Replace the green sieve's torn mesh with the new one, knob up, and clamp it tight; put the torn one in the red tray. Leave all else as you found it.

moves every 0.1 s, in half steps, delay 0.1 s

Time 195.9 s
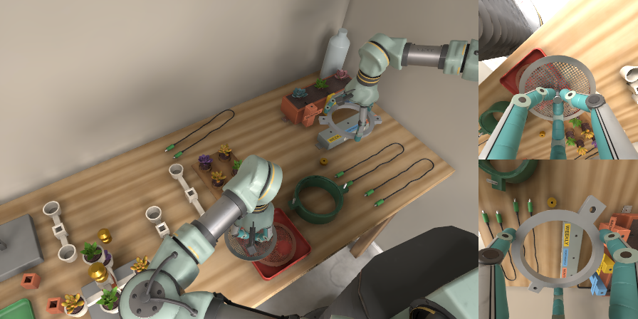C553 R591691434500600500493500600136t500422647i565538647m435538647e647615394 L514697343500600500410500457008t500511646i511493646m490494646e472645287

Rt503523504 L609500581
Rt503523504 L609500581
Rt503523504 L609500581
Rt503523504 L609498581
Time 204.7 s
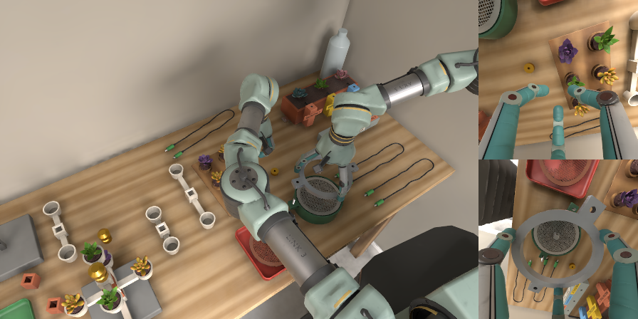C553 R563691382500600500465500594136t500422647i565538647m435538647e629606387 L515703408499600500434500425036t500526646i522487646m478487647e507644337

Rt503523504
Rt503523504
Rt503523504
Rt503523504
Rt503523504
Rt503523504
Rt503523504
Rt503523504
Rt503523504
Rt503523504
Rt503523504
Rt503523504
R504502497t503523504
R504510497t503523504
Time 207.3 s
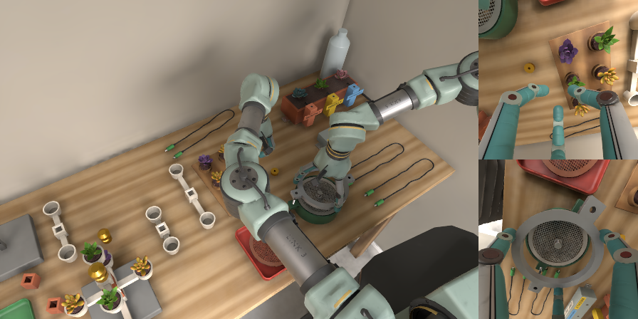C553 R565705382500600500465500594136t500422647i565538647m435538647e628616390 L515703408499600500434500425036t500526646i522487646m478487647e507644337

R502528498t503523504
R502530498t503523504
R502530498t503523504
R502526500t503523504
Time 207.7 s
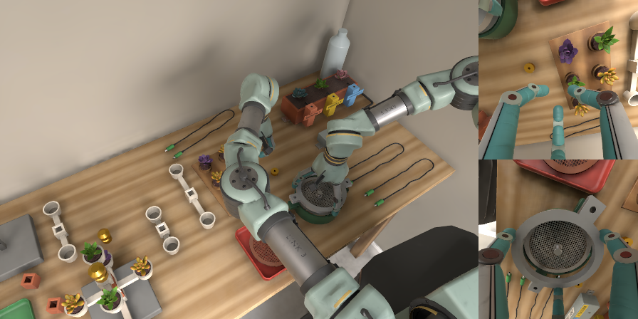C553 R565711382500600500465500594136t500422647i565538647m435538647e627620390 L515703408499600500434500425036t500526646i522487646m478487647e507644337

R504520497t503523504
Rt503523504
Rt503523504
Rt503523504
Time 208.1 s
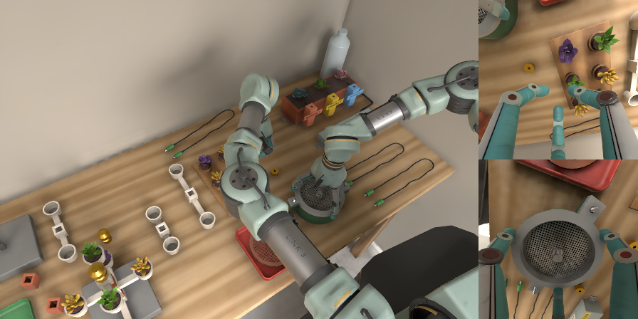C553 R565715382500600500465500594136t500422647i565538647m435538647e626623391 L515703408499600500434500425036t500526646i522487646m478487647e507644337

Rt503523504
Rt503523504
R502498500t502511503i485488504m510495503
R502498500500498500500t500501500i500500501m500500501
Rt500498500i501501500m499501500
Rt500497500i502501500m498501500
Rt500496500i502501500m497501500
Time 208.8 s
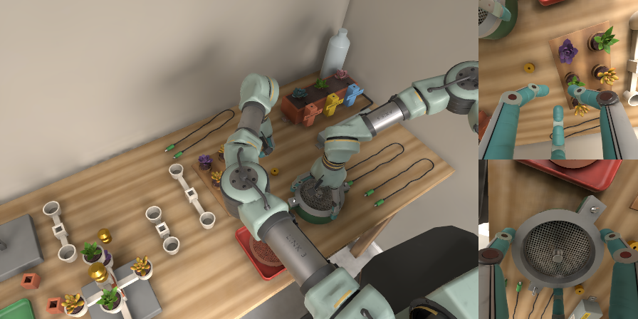C553 R565715382500600500465500594140t500420647i567539647m434539647e626623391 L515703408499600500434500425036t500526646i522487646m478487647e507644337

R502498498t500493497i507503497m493504497
R502492498t500495497m493504497
R502482498t500497498
R502464498
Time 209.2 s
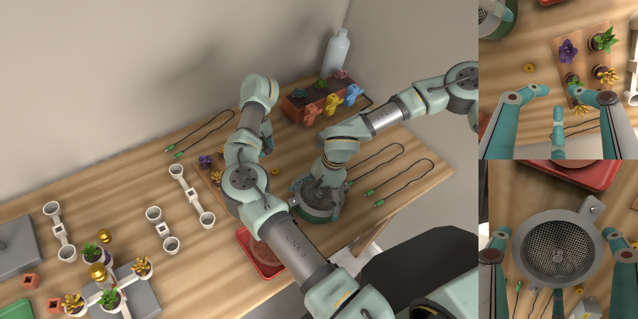C553 R565715382500600500464500593142t500414645i572542645m428542645e626623391 L515703408499600500434499425036t500526646i522487646m478487647e507644337

R502448498i501501500
R502444498i501501500
R502450498
R504466497
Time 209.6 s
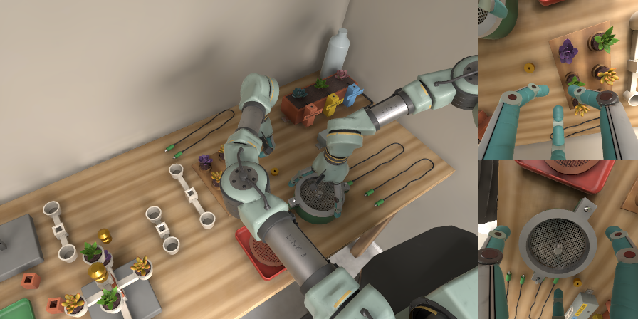C553 R565708382500600500464500593142t500413644i575543644m426543644e627618390 L515703408499600500434500425036t500526646i522487646m478487647e507644337

hold
hold
R502498500
hold
hold
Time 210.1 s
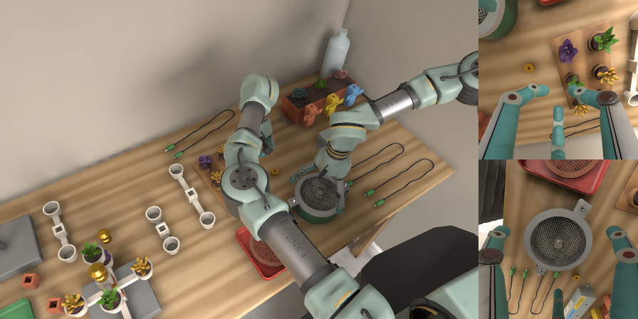C553 R565704382500600500464500593142t500413644i575543644m426543644e628615390 L515703408499600500434500425036t500526646i522487646m478487647e507644337

R507498513t500511502i492495502m507496502 L514498497t500501500i501499500
R511498530t500515502i489494502m510494502 L528500496
R519498561t500512502i491495502 L551502498
R526498584500502500500i490494501m510494501 L567502498502498498500
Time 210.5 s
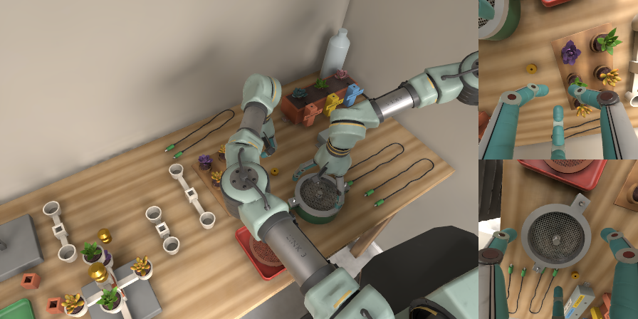C553 R566704385500600500464500593137t500425646i567539646m433539646e629615390 L517703407499600500434500425037t500527646i523487646m478487647e508644337

R535498607t500505500i489493500m511493500 L580502500
R537498617t500506500i489494500m511494500 L580502500
R537496617t500507500i490494500m510494500 L567502498
R533496608t500507500i489494500m511494500 L549502498
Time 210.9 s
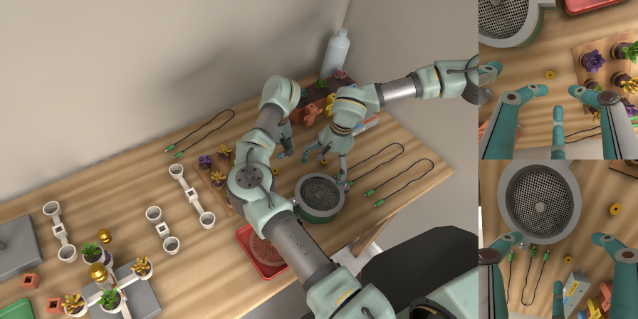C553 R571704403500600500465500594114t500432647i555532646m445532646e635617392 L530704408500600501435501424037t500527646i523487646m478487647e510646339

R526496584t500507500i489494500m511494500 L528500496
R518498557t500507500i489494500m511494500
R508498529t500508500i489494500m511494500
R504496511t500509500i490494500m510494500
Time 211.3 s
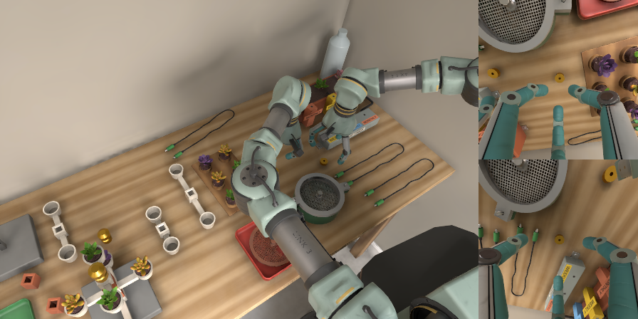C553 R576704418500600499465501594090t500440647i543525646m457525646e638620394 L535704408500600501434501424037t500527646i523487646m478487647e512647340

Rt500509500i490494500m510494500
Rt500509500i490494500m510494500
Rt500510500i490494500m510494500
Rt500512500i490494500m510494500
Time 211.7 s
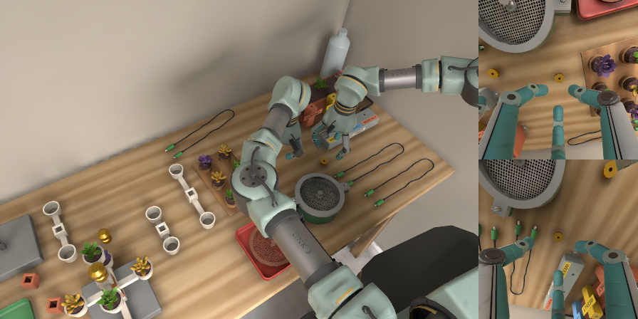C553 R576704419500600500465500594065t500451647i531518647m469518647e638620394 L535704408500600501434501424037t500527646i523487646m478487647e512647340

Rt500512500i496497500m504498500
R499498496t500512500i496497500m504498500 L500498498
Rt500513500m502499500
Rt500503499i495497499m505497499
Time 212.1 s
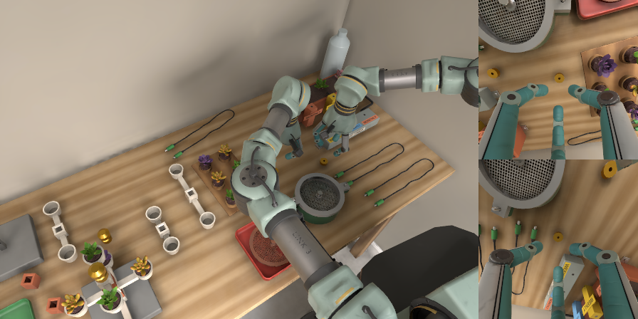C553 R576704419500600500465500594045t500466647i525514647m475514647e638620394 L535704408500600501435501424037t500527646i523487646m478487647e512647340

Rt500508497i487493495m513492495
Rt500503499i498499499m502499499
Rt500511498i492496497m508495497
Rt500499502i507504503m493504503
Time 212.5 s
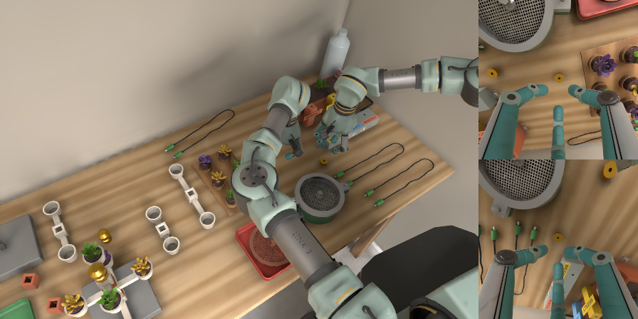C553 R576704419500600500465500594028t500473645i517510644m483510644e638620394 L535704408500600501435501424037t500527646i523487646m478487647e512647340

R500502498t500499500i501501501m499501501 L500502498t500498499i498501499m503502499
R500510498t500498502i505503503m495503503 L499512496t500493498i492505497m509505496
R501520496m498501501 L499522496t500498499i497502499m504502498
R501528496i502501501m498501501 L501526496t500493498i491505497m509505496
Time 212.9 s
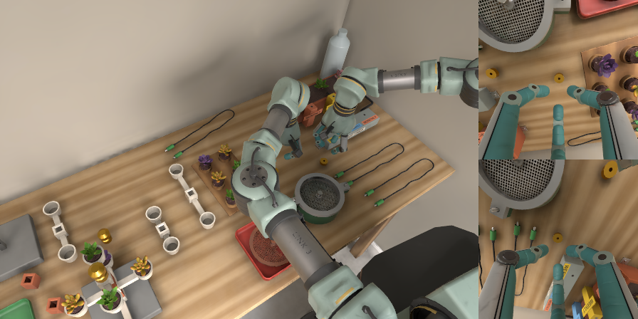C553 R576705419500600500465500594032t500474646i520512646m480512646e637621394 L535706408500600500434501424028t500523645i519489645m482490645e513647340

R501530496 L500528498t500503501i503498502m495497502
R502530498 L502528498
R502528498 L499530496t500504502
R502530498 L501528496
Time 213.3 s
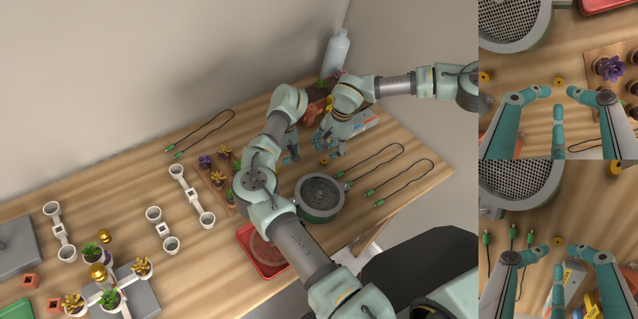C553 R576711419500600500465500594033t500475647i521512647m479512647e637624394 L535711408501600500435501424031t500524646i520489646m480489645e513651340

R502530498 L499528496
R502530498 L501528496498500500500
R502530498 L499530496
R502528498 L502528498
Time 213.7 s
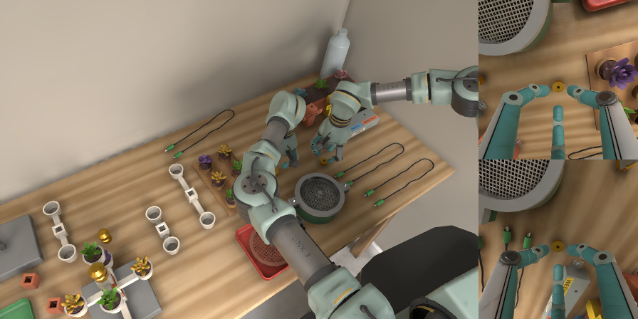C553 R576717419500600500465500594033t500475647i521512647m479512647e636628394 L535717407500600500435500424034t500525647i521488646m478488646e514654340

R502528498 L502530498
R502530498 L502528498
R502528498 L502528498
R502528498 L500526498
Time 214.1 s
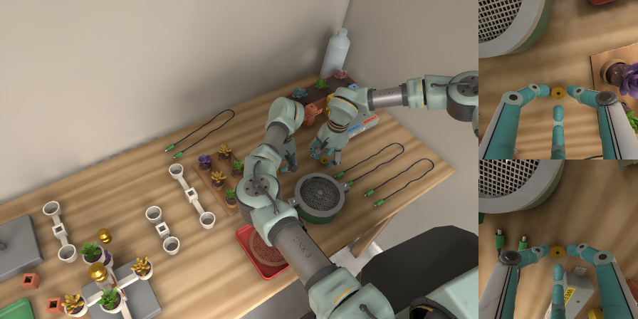C553 R576722419500600500465500594033t500475647i521512647m479512647e635632394 L535722408500600499434500424034t500525647i521488646m478488646e515657340

R501520496 L501520496
R502510498 L501510496
hold
R502498498
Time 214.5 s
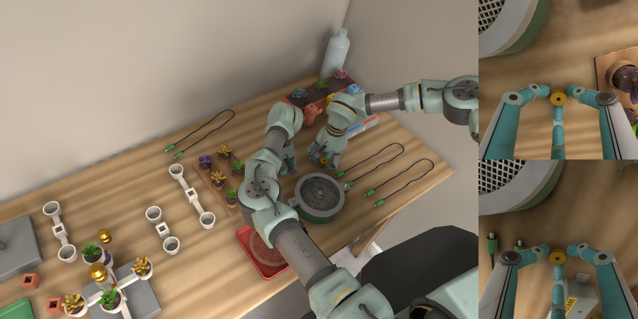C553 R576726419500600500465500594033t500475647i521512647m479512647e634635394 L535726408500600500435500424034t500525647i521488646m478488646e516660340

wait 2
Rt500506500i495497500m504497500 Lt500495500i496502500m503502500
hold
Rt500506500m505497500 Lt500495500i496502500
Rt500506500i495497500m505498500 Lt500495500i496502500m503502500
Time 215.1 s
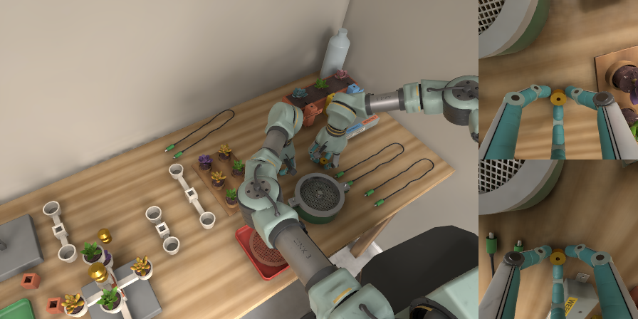C553 R576726419500600500465500594025t500480647i518510647m482510647e634635394 L535726408500600500435500424027t500521647i518489646m481489646e516660340

Rt500506500i495497500m505498500 Lt500495500i496502500m503502500
Rt500502499i498499499m502499499 Lt500495500i496503500m503502500
Rt500507496i491494495m509494495 Lt500497499i497502499m503501499
Rt500513492i483490489m517489489 Lt500492496i490507494m510506495
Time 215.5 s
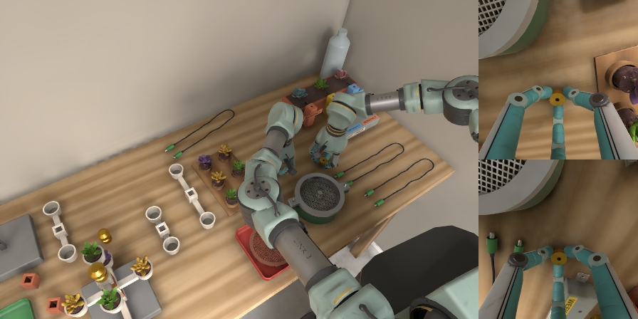C553 R576726419500600500465500594022t500482648i516510648m483510647e634635394 L535726408500600500434500424022t500517647i516490647m482490647e516660340

Rt500517491i479488487m521487487 Lt500486492i482511489m518510490
R501494496m520489488 Lt500484491i480512487m520512488
R501484496 L501484496t500485492i481511488m519511489
R502466498 L501470496
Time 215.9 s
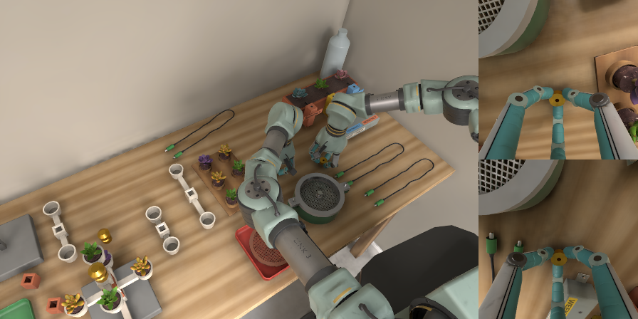C553 R576726419500600500465500594018t500484646i515509646m484508646e634635394 L535726408500600499434500424019t500515646i515491646m483490646e516660340

R502440498 L501444496i481510489
R503416493500498502500 L503424493502500502500m519512489
R508396478500492502500 L506404482t500491496i487506493m513509493
R515390462500484500500 L511396465e467452489
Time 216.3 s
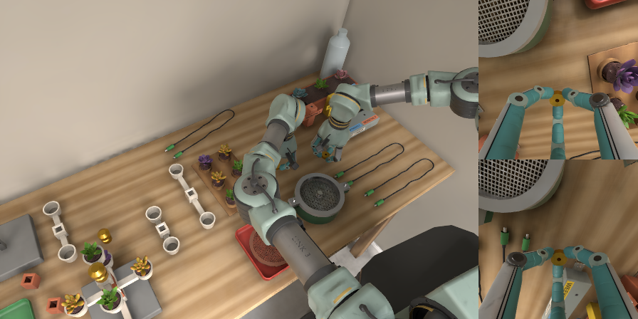C553 R576716418499600500465500594018t500484646i515509646m484508646e636629395 L535717407500600500434500424019t500515646i515492646m483490646e514656339

R521408436500474500500 L520408439
R525434417500464500500 L527428415
R529466406500458500500i480487487m520491488 L533456397t500490495i486507493m514509492
R531484404500458498500 L536476390t500488494i484508491m516510491
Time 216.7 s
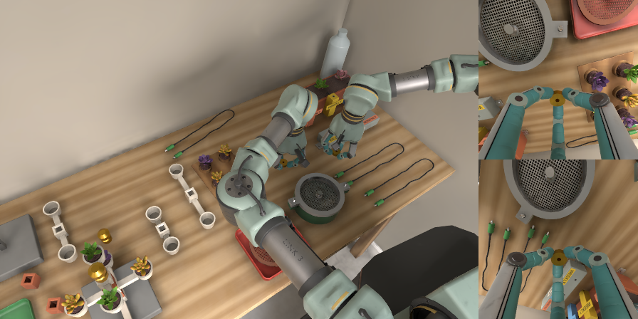C553 R579701408499600500450499586018t500484646i515509646m484508646e643616394 L538702397499600501434500425019t500516646i515491646m483490646e506648335

R530496410500460498500 L535492395t500486493i482509490m518511490
R526498419500464500500 L531498406i481509489m519511489
R519498437500472500500 L524500428
R515498454500480500500 L518500449
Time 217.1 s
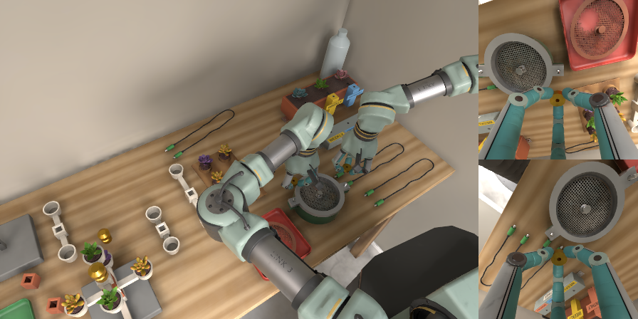C553 R584700392499600501431499572018t500484646i516509646m485509646e648612393 L543700379499600501434501424019t500516646i515491646m483490646e497650328

R509498476 L510498471
R504498489
hold
hold
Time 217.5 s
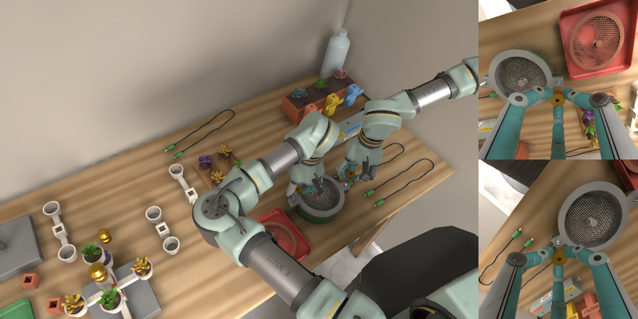C553 R585700388499600501426499567018t500484646i516509646m485509646e648611393 L545700374500600501435500424019t500516646i515491646m483490646e495651326

hold
Ri479489487m519491489
hold
hold
R502506498 L502506498
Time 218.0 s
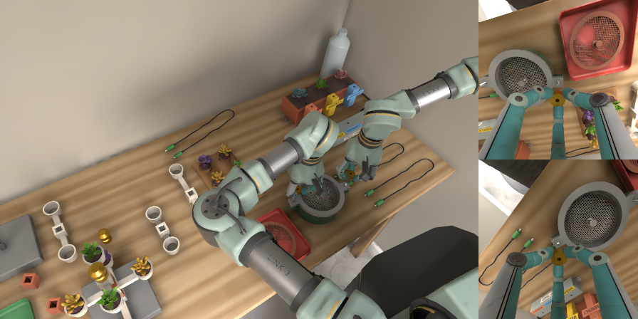C553 R585700388500600501426499567018t500484646i516509646m485509646e648611393 L545700374500600501435500424019t500516646i515491646m483490646e495651326

R504516499e492510502 L501514496
R504526499500500498500 L501524494
R504528499 L499526494498500500500
R502528498 L499526496
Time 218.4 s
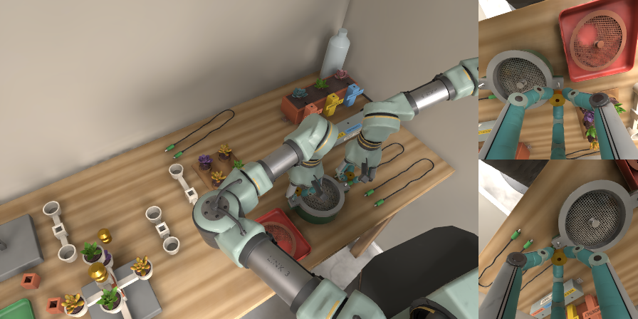C553 R585703388500600500426500567018t500484646i516509646m485509646e648612393 L545703374500600500434500424019t500516646i515491646m483490646e495652325

R502526498 L500524498
R502522498 L502522498
R502520498 L502520498i481508489m519512488
R502518498 L502518498
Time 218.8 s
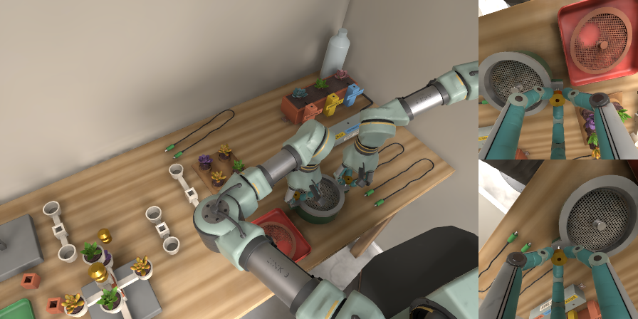C553 R585708388501600500426500567018t500484646i516509646m485509646e646615394 L545708374500600500434499425019t500516646i515491646m483490646e495655325

R502516498 L502516498
R502512498
hold
hold
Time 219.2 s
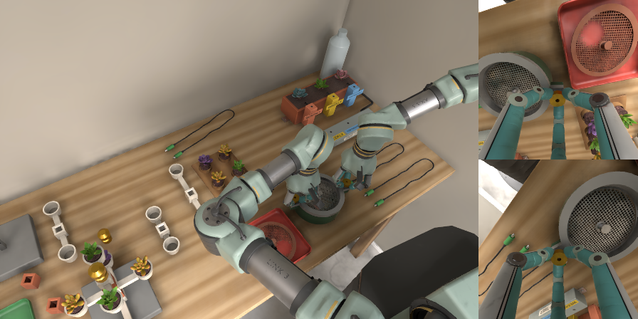C553 R585711388500600500426500567018t500484646i516509646m485509646e646617394 L545711373500600500434499425019t500516646i514490646m483491646e496658324

R502500498500518500500 L500498498502520500500
R502500498500542500500 L500498498500542500500
R502500498500580500500 L500498498500580500500i482510490m520510489
R502500498500610500500 L498498500500608500500
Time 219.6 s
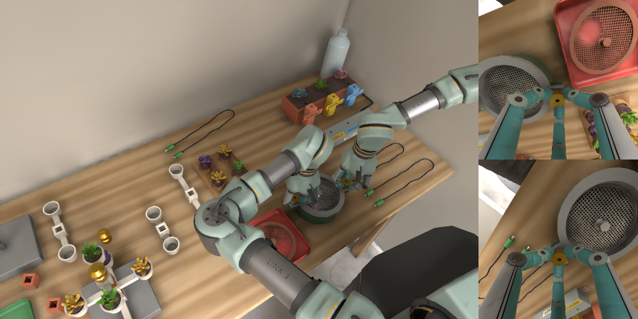C553 R585711388500600500433500574018t500484646i516509646m485509646e646617395 L545711373500600500427500431019t500516646i513489646m482492646e495657324

R501500496500630500500 L498498500500628500500t500489494i487511492m519505491
R501500496500636500500t500515493i479488487m519492490 L498498500500634500500t500491496i490509494m517503493
R501500496500638500500 L500498502500636500500t499490495i488511493m519504492
R501500496500638500500 L500498502500636500500t499491496i489510494m516503493
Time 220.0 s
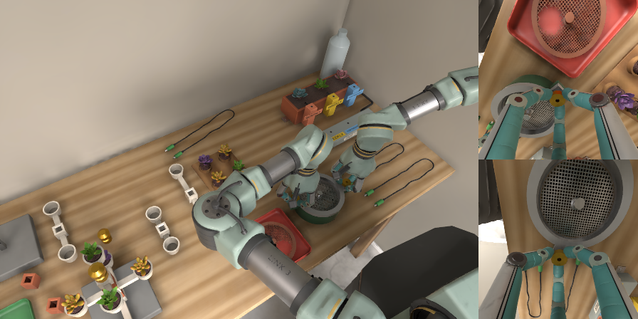C553 R585711388500600500496500600018t500484646i516509646m485509646e647620395 L544711374500600500400500494019t500516646i514489646m482492646e494651325

R499500496500638500500 L500498502500636500500
R499500496500638500500 L502498500500636500500t499490495i486509492m516506492
R500500498500638500500i477489487m518489490 L502498500500636500500t499489495i485509492m517507492
R500500498500638500500 L502498500500636500500t499488494i483509491m518508491
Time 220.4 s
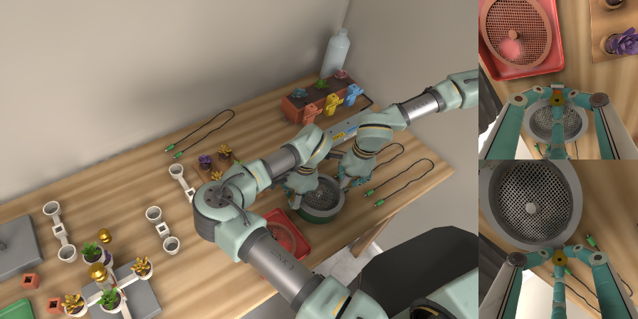C553 R584711388500600500570500571019t500484646i517508646m486511646e648624396 L544711375500600500428500569019t500516646i515491646m484490646e494644326

R502502498500638500500 L502498500500636500500t499487493i482511489m519509489
R502500498500638500500t501514493i477491487m517488490 L504498499500636500500t499486493i481511489m520510489
R502502498500638500500 L504498499500636500500m520509488
R500500498500638498500e498528502 L504498499500636500500
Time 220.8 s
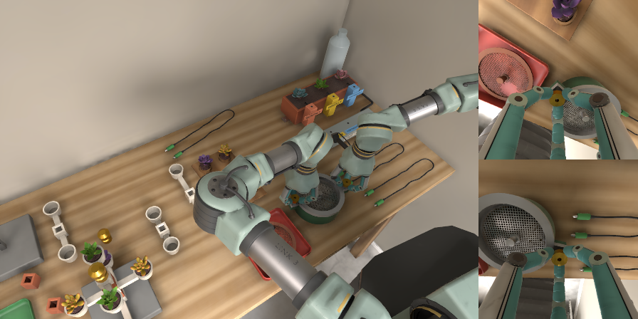C553 R584711388500600500600500497019t500484646i517508646m486510646e650628397 L545711375500600500501500600019t500515646i515491646m483490646e495638327

R500502498500636500500 L504498497500636500500
R500500498500636500500 L504498497500636500500
R502502498500638500500 L504498497500636500500
R502500500500638500500 L504498497500636500500
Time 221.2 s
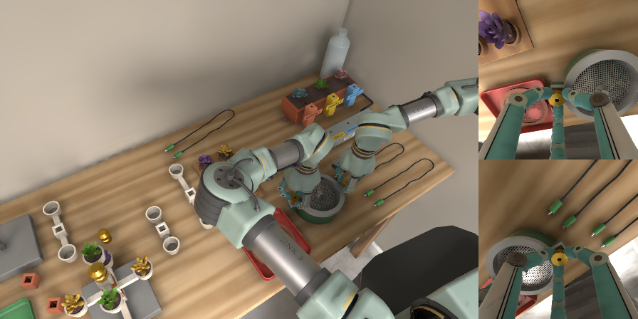C553 R584711388500600500566500425018t500484646i516509646m485509646e651632397 L545711375500600500574500567019t500515646i515490646m484491645e496632328

R502502500500638500500 L503498495500636500500
R502500500500638500500 L503498495500638498500
R502502500500638500500 L503498495500638498500
R502502500500638500500e504534499 L501498496500636500500
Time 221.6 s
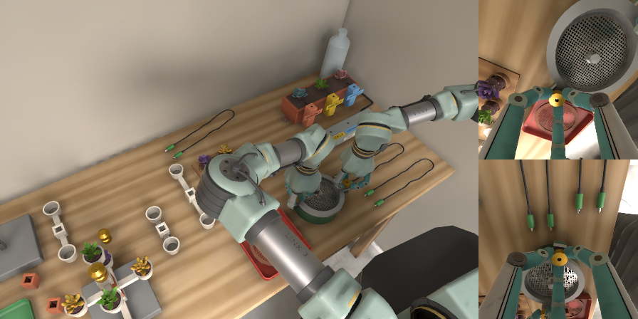C553 R584711389500600500490500401018t500484646i516509646m485509646e652638398 L546711374500600500600500492019t500515646i515490646m484490645e498628329

R502500498500638500500 L501498496500636500500
R502500498500638500500 L501498496500636500500
R502502498500638500500 L499498496500636500500
R502502498500630500500 L499498496500628500500
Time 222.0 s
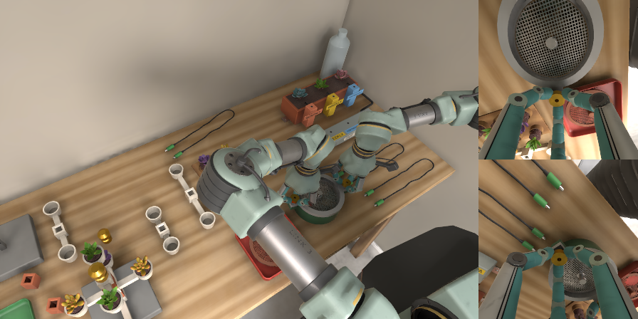C553 R585712389500600500420500440018t500484646i516509646m485509646e654643397 L546711374500600500562500421019t500515646i515490646m483490645e499624329

R502500500502592500500 L501498496500592500500
R500500500502548500500 L502498498
hold
Rt501514493i477489486m519491490
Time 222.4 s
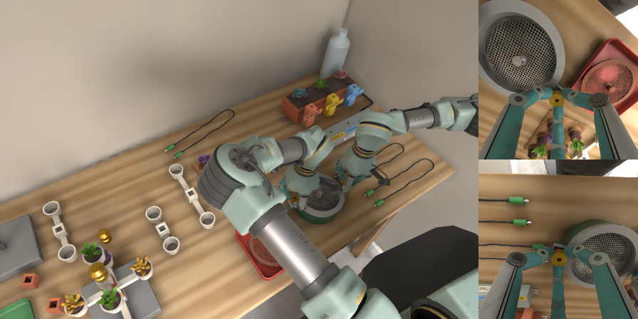C553 R585712388501600500400501495018t500484646i516509646m485509646e654648397 L545711373500600500507500400019t500515646i515490646m483490645e500621330

Li482512489m521508489
Rt501511495i483492491m514494493 Lt500490495i486509492m516506492
R500500500500494500500t500504498i494497497m505498498 L502498500500494500500t500497499i495503498m506502498
R500500498500486500500t500499500i501500500m499500500 L502498502500486500500t500501500i500499500m499500500
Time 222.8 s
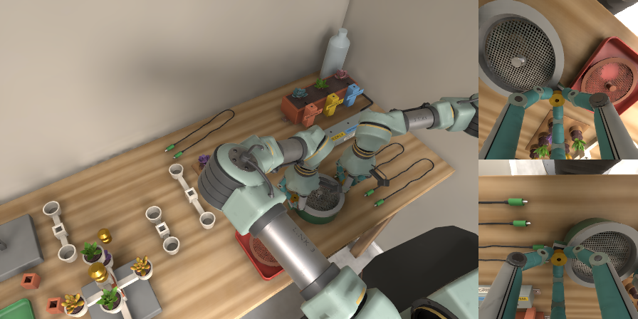C553 R585712388501600500400501496018t500484646i516509646m485509646e654648397 L545711373500600500506500400019t500515646i515491646m483490645e500621330

R500500498500462502500t500498500i502501500m498501500 L500498502500462500500t500502500i502499500m498499500
R500498498500438502500t500497500i503502500m497502500 L500498502500438500500t500503500i503498500m497499500
R500498498500408500500t500496500i503502500m497503500 L498498502500408500500i503498500m498498500e493522497
R500496498500386500500 L500496500500386502500t500502499m498499500
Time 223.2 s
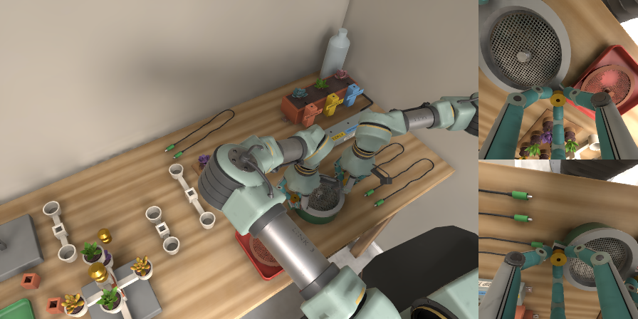C553 R585712388500600500402500478024t500481647i518510646m482509646e654647397 L545711374500600500524500403024t500519646i517490646m481489646e500622330

R499496496500372500500m499501500 L500498498500374500500m501500500
R502494498500368500500t500498500 L500496498500368500500m502501500
R502496498500368500500m499500500 L500498498500368500500
R502496498500368500500i501500500 L502498498500366502500t500502501i501499500m501501500
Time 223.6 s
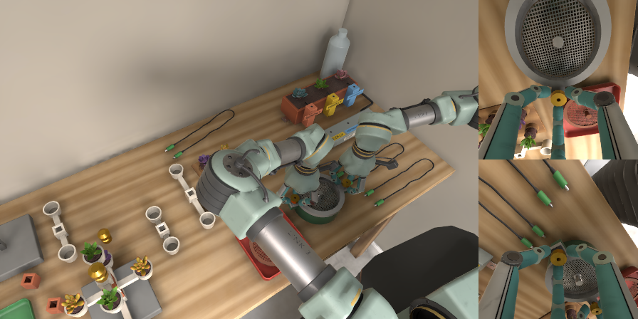C553 R585712388500600500441500419029t500477647i520512646m480511646e653642398 L545711374500600500582500443028t500521646i519488646m480488646e498626329

R502498498500368500500m499501500 L502498498500368502500t500503501m499500500
R502498498500368500500 L502498498500368500500i501500500
R502498498500368500500 L502498498502368500500i501500500
R500498498500366500500 L502498498500366500500
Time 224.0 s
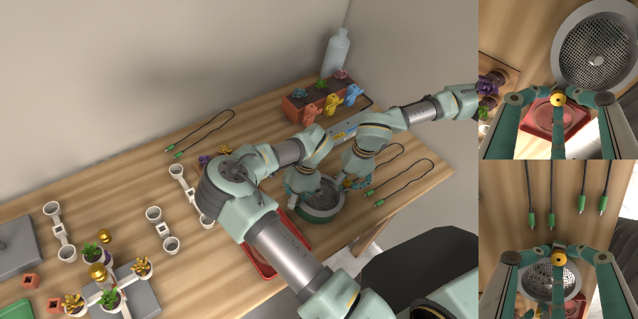C553 R585712388500600500517500401031t500476647i521512646m479512646e652636398 L545711374500600500598500519030t500523646i520488646m481489646e497630329

R500496498500366500500 L502496498500366500500
R502496498500366500500 L500498498500368500500m499499501
R502496498500368500500 L500498498500368502500
R502498498500368500500 L502498498500368502500
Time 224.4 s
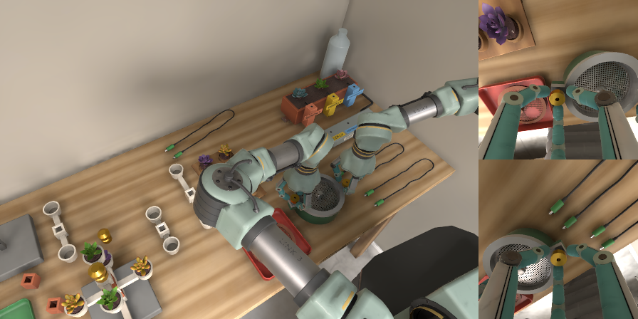C553 R585712388500600500583500444032t500476647i521512646m479512646e651631397 L545711375500600500554500584031t500523646i520488646m480489646e496634328

R500498498500368500500 L502498498500366502500
R502498500500368502500 L502498498502368500500
R502496498500368502500 L502498498502368500500
R502498498500366500500 L502498498500368500500
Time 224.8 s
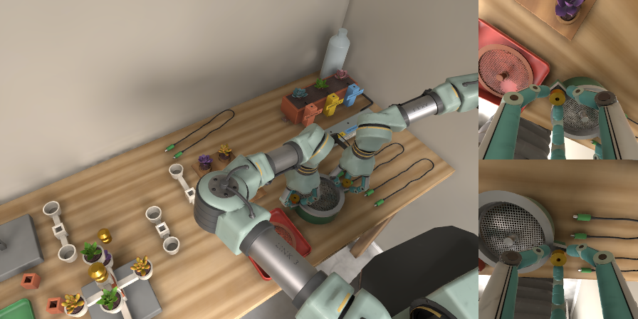C553 R584712388500600500598500520032t500476647i521512646m479512646e649627397 L545711374500600500478500597031t500523646i520488646m479488647e495639327

R502498498500366500500 L502498498500366500500e502542498
R502498500500366500500 L500498498500366500500
R502498498500368500500 L502498498500368500500
R500496498500368500500 L502498498500368500500
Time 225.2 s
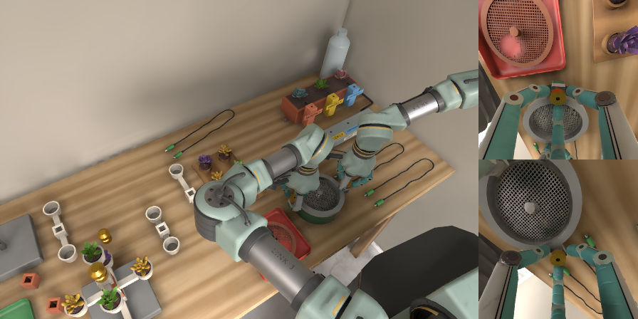C553 R585712388500600500553500585032t500476647i521512646m479512646e648623396 L545711374500600500414500552031t500523646i520488646m479488647e495646326

R502496498500368500500 L502498498500368500500
R502498498500368500500 L502498498500368500500
R502498498500366500500 L502498498500368500500
R502498498500374500500 L502496500500374502500
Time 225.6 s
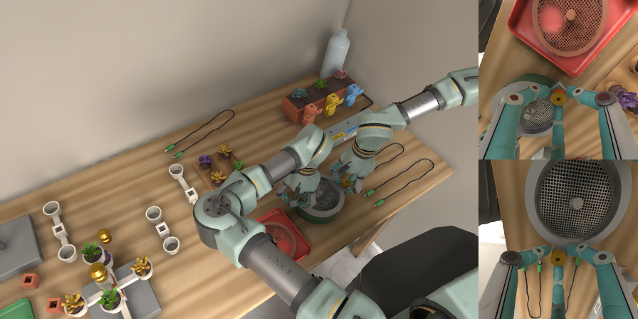C553 R585712388500600500477500597032t500476647i521512646m479512646e647620395 L545711374500600500403500475031t500523646i520488646m479488647e495652325

R502498498500412500500 L500496500500412502500
R502498498500454500500 L502498500500454500500
L502498498
hold
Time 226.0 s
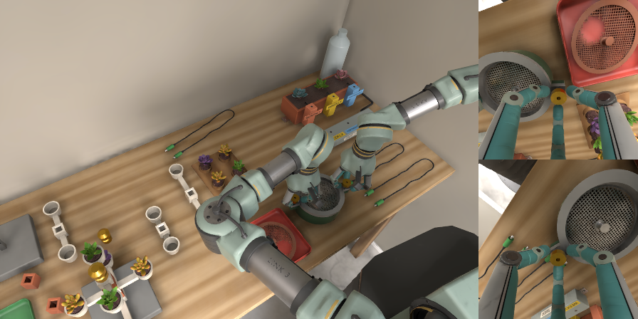C553 R585712388500600500427500568032t500476647i521512646m479512646e646618395 L545711375500600500433500426031t500523646i520488646m479488647e496657325

hold
R500496500500502502500t500504500i497498500m503498500 L502498498500502502500t500496500i497502500m504502500
R500496498500504502500t500505500i496498500 L502498498500504502500m505503500
R502498498500506500500t500505500m503498500 L502498498500506500500t500495500i497503500
